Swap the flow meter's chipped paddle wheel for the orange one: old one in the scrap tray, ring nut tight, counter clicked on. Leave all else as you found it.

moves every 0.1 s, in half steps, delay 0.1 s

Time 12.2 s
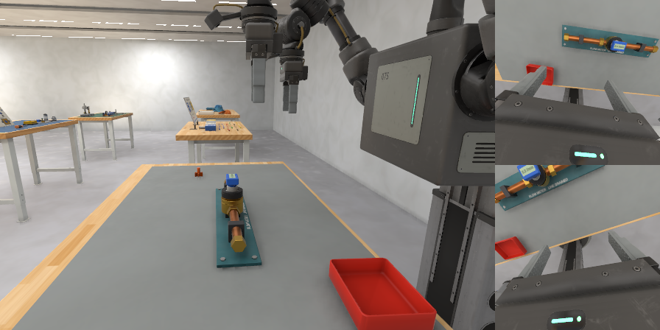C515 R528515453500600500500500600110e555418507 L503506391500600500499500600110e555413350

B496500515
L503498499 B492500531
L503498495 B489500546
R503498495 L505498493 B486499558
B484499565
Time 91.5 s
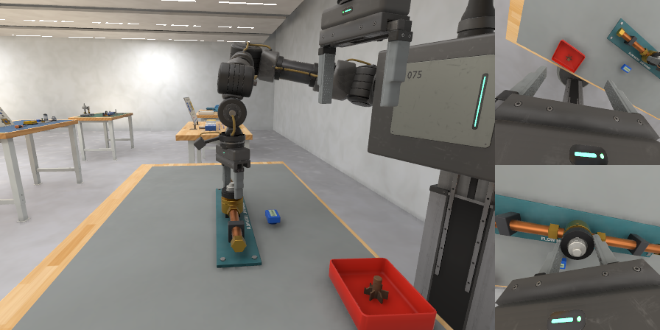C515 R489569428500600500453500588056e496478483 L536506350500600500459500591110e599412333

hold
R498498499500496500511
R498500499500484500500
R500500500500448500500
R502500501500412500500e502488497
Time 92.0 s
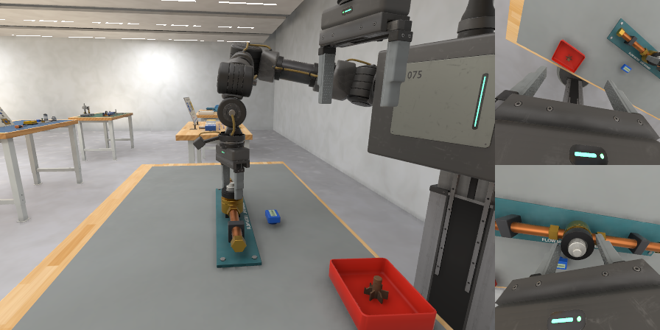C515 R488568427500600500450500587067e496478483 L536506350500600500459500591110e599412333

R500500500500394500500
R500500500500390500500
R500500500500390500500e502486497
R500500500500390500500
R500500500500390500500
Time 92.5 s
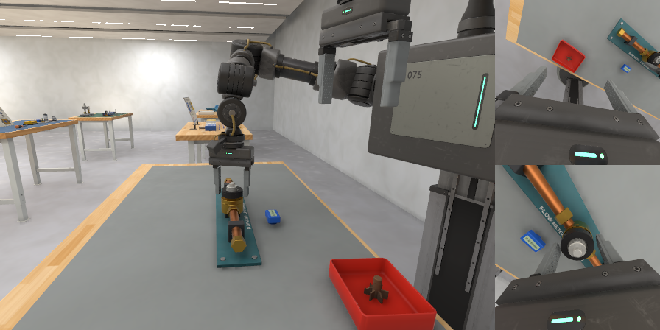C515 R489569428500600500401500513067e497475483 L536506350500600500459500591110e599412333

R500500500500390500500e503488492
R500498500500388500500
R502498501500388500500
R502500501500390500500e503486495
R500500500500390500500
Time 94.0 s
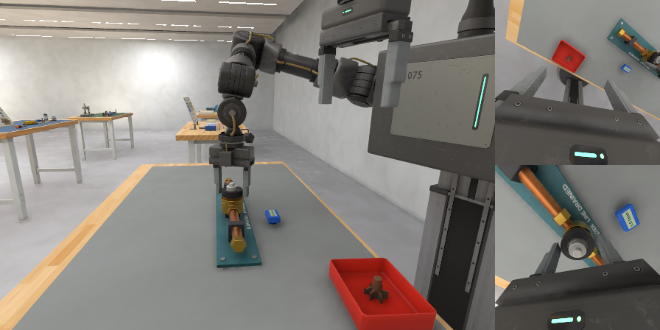C515 R489569428500600500598500478067e498470481 L536506350500600500459500591110e599413333

R500500500500434500500
R500500500500480500500e498510503
R500500500500536500500
R500500500500582500500
R500500500500604500500
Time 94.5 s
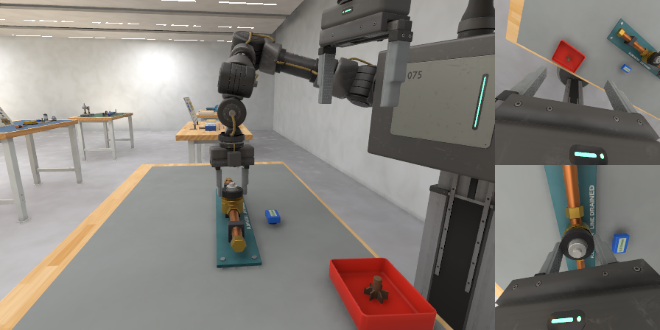C515 R489569428500600500599500517056e498471481 L536506350500600500459500591110e599413333

R500500500500608500500
R500500500500606500500
R500500500500606500500e500502500
R500500500500606500500
R500500500502604501500
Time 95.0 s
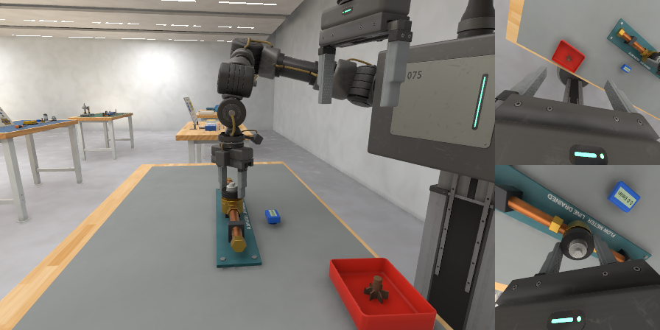C515 R489569428500600500569500428056e497474482 L536506350500600500459500591110e599413333

R500500500502606501500
R500500500500606500500e499506502
R500500500502608501500
R500500500502606501500
R500500500500606500500e499506502
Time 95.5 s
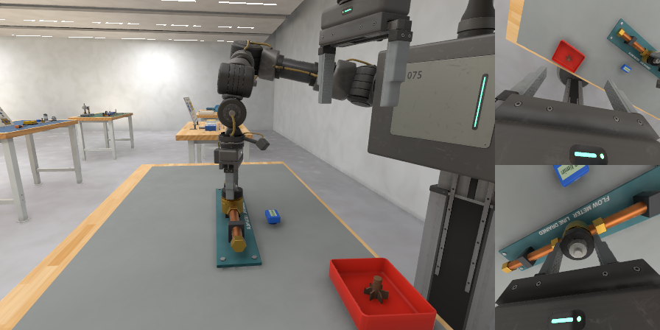C515 R489569428500600500479500402056e497476483 L536506350500600500459500591110e599413333

R500500500501606498500e499498497
R500500500501606498500
R500500500501598498500e502488494
R500500500501564498500
hold
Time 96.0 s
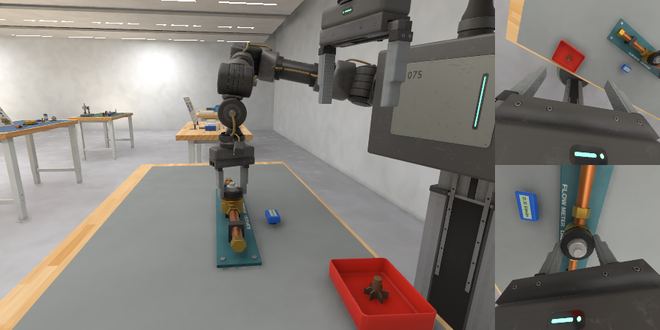C515 R489569428500600500408500461056e497477483 L536506350500600500459500591110e599413333

R500500500501504498500
hold
R500500500501504498500
R500500500501528498500
R500500500501552498500e499500497
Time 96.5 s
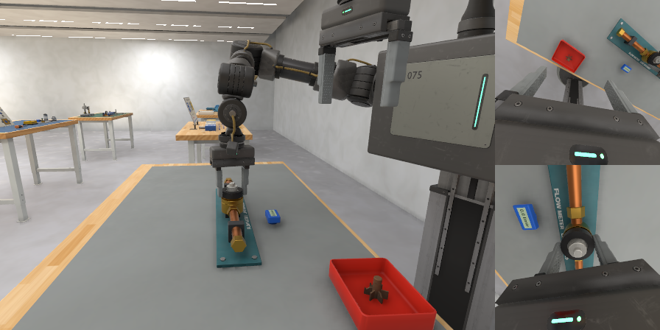C515 R489569428500600500404500472056e497476483 L536506350500600500459500591110e599413333

R500500500501562498500
R500500500501564498500
R500500500500566500500
R500500500500498500500
hold
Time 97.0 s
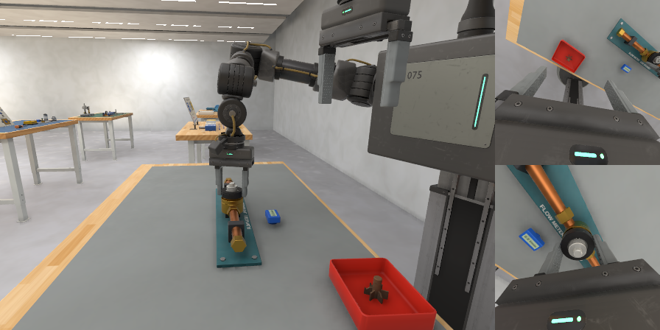C515 R489569427500600500403500524057e496477483 L536506350500600500459500591110e599413333

hold
R501500503500496500490
hold
hold
R501500503500514500500
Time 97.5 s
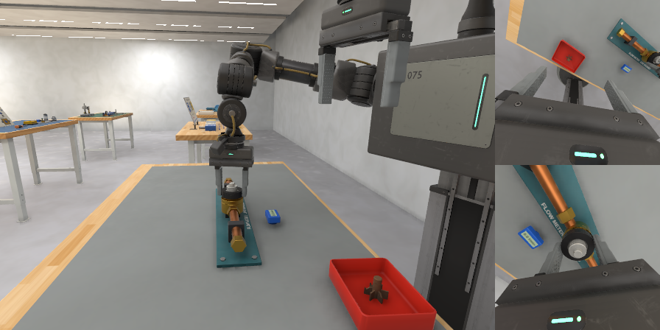C515 R489569427500600500401500513056e496477483 L536506350500600500459500591110e599413333

R501500503500536500500
R501500503500536500500
R501500503500520500500
hold
hold
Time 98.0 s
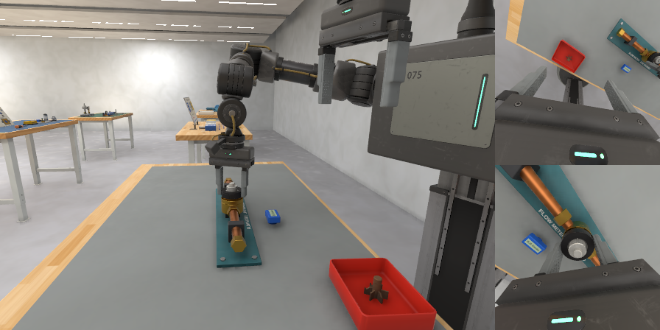C515 R489569427500600500404500529056e496478484 L536506350500600500459500591110e599413333

R502500501500508500514
Re501494498
hold
hold
R500500500
hold
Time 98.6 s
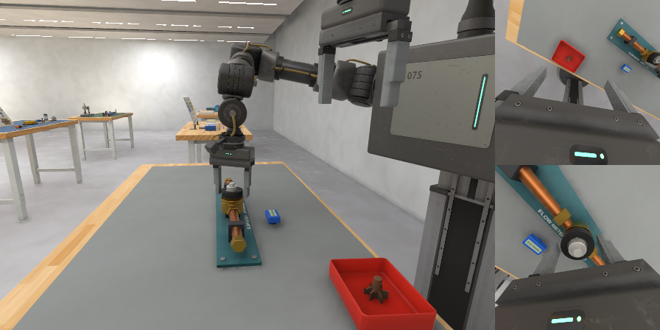C515 R489569428500600500405500531070e497477484 L536506350500600500459500591110e599413333

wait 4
R501500498
hold
hold
R500482500e505478496
R500464500e509456497
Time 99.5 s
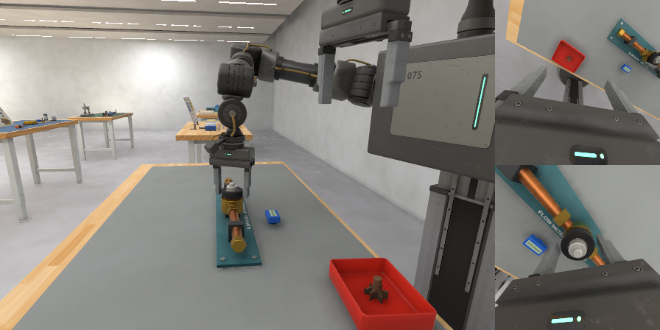C515 R489569427500600500405500532070e496478484 L536506350500600500459500591110e600413333

R500450500e512454501
R504448498500498500500e512462501
R515456496500492500500
R531470494500486500482
R554490489500480500500
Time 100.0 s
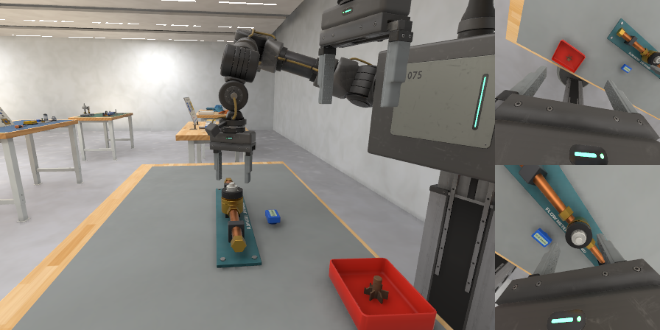C515 R490558427500600500405500530070e499468484 L536506350500600500459500591110e599413333

R576506482500474500500
R588528478501468498500
R587546480501466498500
R570558483500468500500
R550564488500470500500e485536458
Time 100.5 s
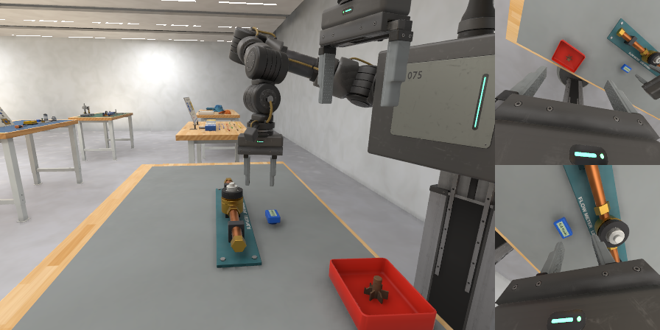C515 R509562423500600500400500505052e498469477 L536506350500600500459500591110e599413333

R525556495501480498500
R511540498500488500500
R503522499
hold
hold
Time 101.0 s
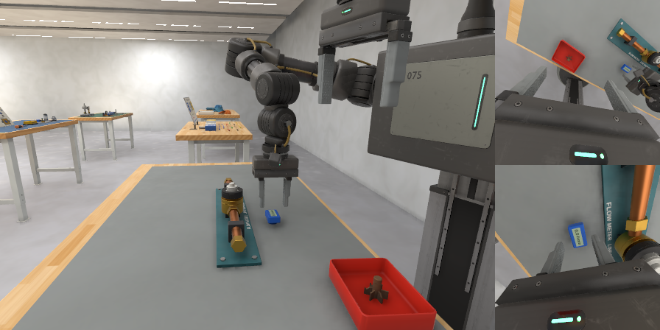C515 R516574421499600500401499488052e495477470 L536506350500600500459500591110e600413333

hold
hold
R498512499
R499526497500498500500
R499528497
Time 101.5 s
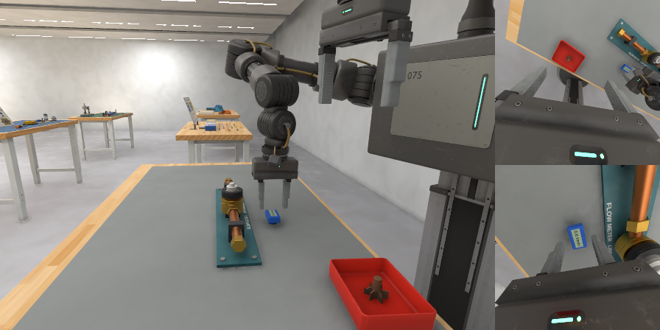C515 R516576421499600500401499488052e495478470 L536506350500600500459500591110e600413333

R500524500
R500520500
R502518501
R500518500
R500516500
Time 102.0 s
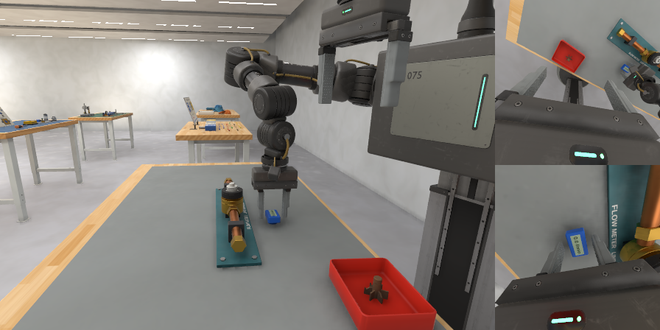C515 R516582421499600500401499488052e494483469 L536506350500600500459500591110e600413333

R500510500
hold
hold
R500498500500500500470
hold
hold
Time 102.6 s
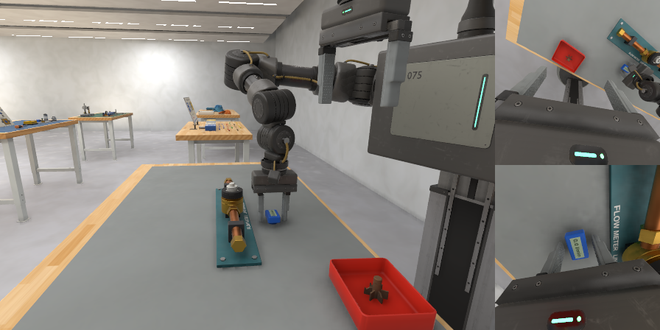C515 R516584421500600500401500488052e494485469 L536506350500600500459500591110e600413333

hold
hold
hold
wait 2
R500480500
R497458501
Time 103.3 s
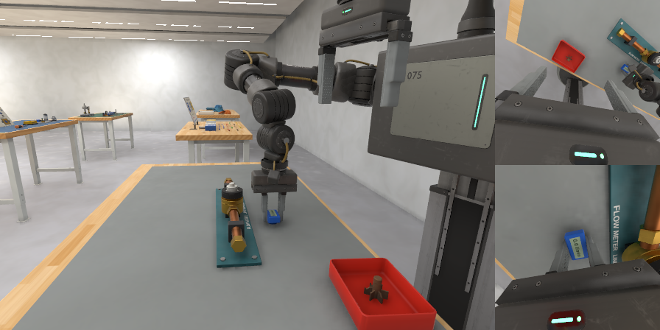C515 R516584421500600500401500488031e494485469 L536506350500600500459500591110e600413333

R489432502e510440521
R475414507
R455410513
R434416518
R419432522
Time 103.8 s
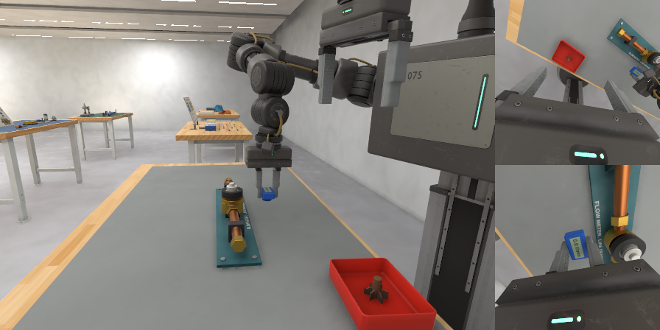C515 R510566422499600500401499487031e497471476 L536506350500600500459500591110e600413333

R412448522
R423470520500502500500e510484521
R444490515
R468510507
R486520503
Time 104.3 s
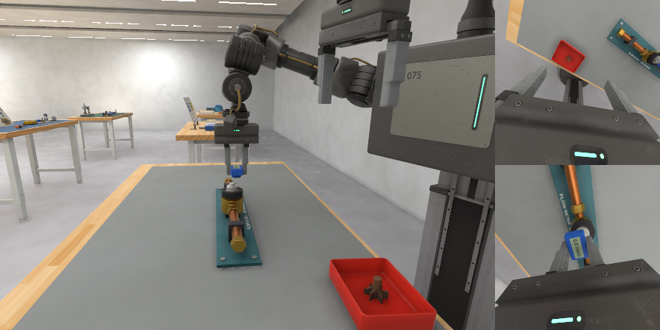C515 R490554427500600500401500488031e500465484 L536506350500600500459500591110e600413333

R497516501
hold
hold
hold
R500504500
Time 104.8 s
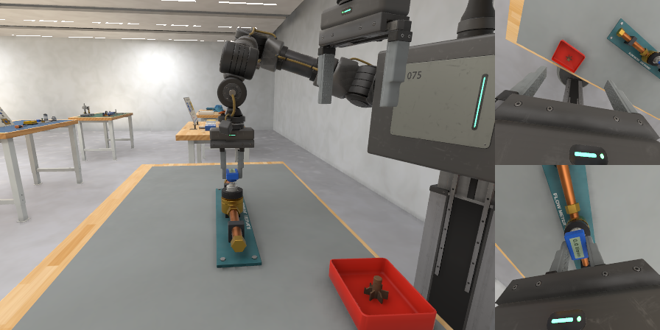C515 R489557428500600500401500488031e500467484 L536506350500600500459500591110e600413333

R500510500
R500512500
R501512498
R502514501
R500514500
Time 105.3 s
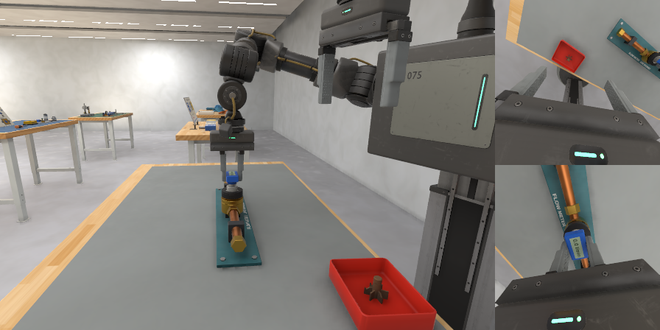C515 R489559428500600500401500488031e499468484 L536506350500600500459500591110e600413333

R500520500
R500524500
R502526501
R502524501
R502522501
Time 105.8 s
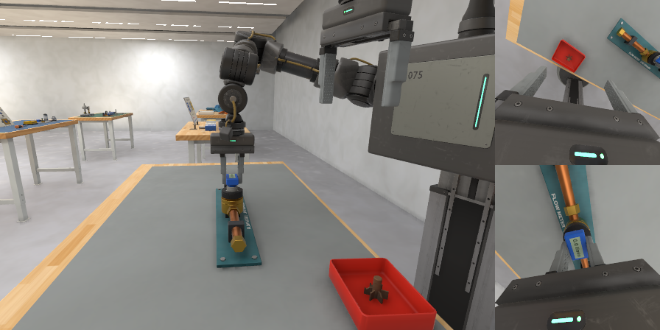C515 R489561428499600500401499488031e499469484 L536506350500600500459500591110e599413333

hold
hold
R502514501
R502506501
R502502501
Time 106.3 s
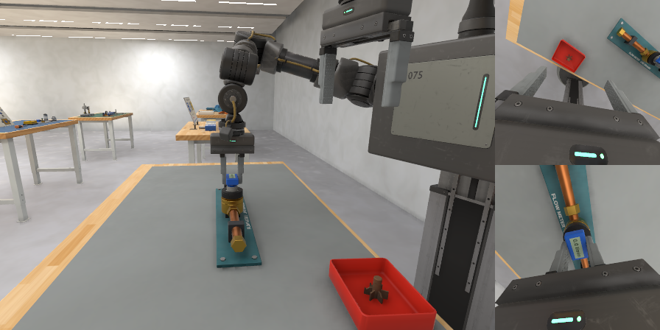C515 R489561428499600500401499488031e499470484 L536506350500600500459500591110e599413333

R500498500
R500496500
hold
hold
R500498500
R500500500500500500524
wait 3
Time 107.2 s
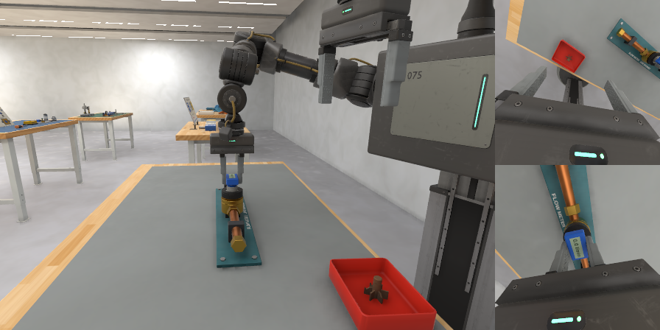C515 R489561428500600500401500488033e499470484 L536506350500600500459500591110e600413333

hold
hold
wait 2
R502482501
R502460501
R501434498e518452503
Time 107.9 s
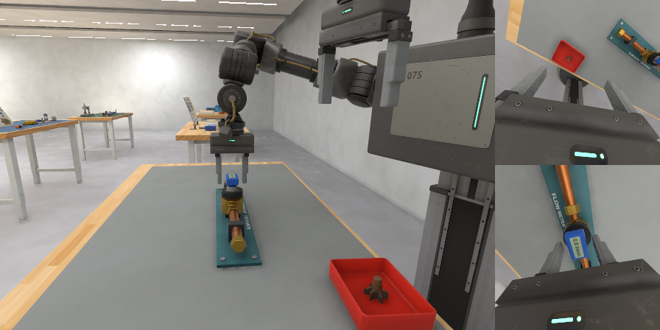C515 R488559428500600500401500488055e499469484 L536506350500600500459500591110e600413333

R501420498e527428499
R501412498e532426500
R503418499e528442502
R500436500e524452500
R497456501e522458496
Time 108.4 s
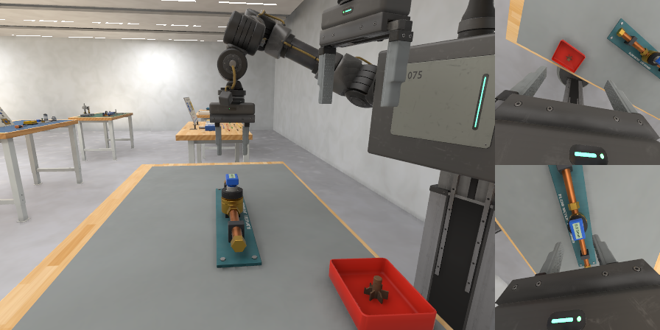C515 R489539428500600500401500488055e505453485 L536506350500600500459500591110e599413333

R499478502e515476496
hold
hold
hold
hold
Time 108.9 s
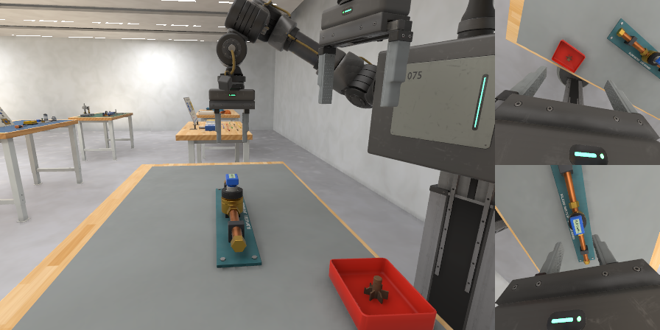C515 R489533428500600500401500488055e509448484 L536506350500600500459500591110e600413333

hold
hold
hold
hold
hold
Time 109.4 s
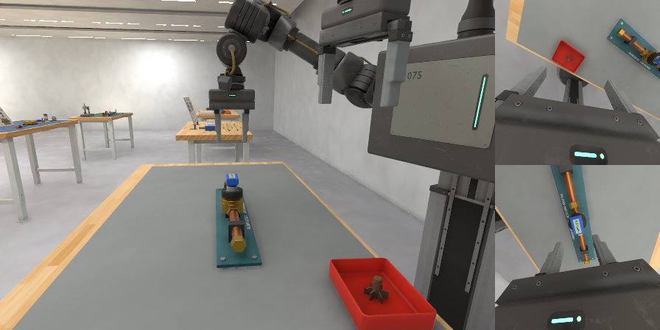C515 R489533428500600500401500488055e509448484 L536506350500600500459500591110e600413333

hold
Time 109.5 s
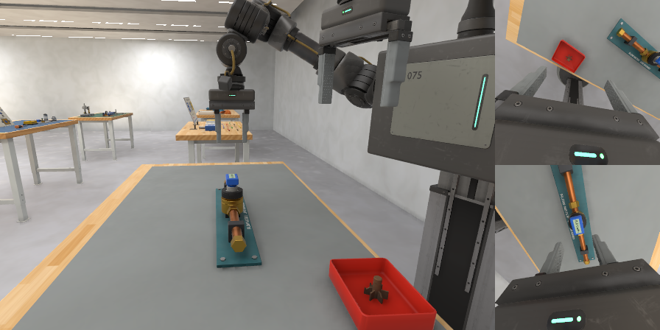C515 R489533428500600500401500488055e509448484 L536506350500600500459500591110e600413333

hold
hold
hold
hold
hold
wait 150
done
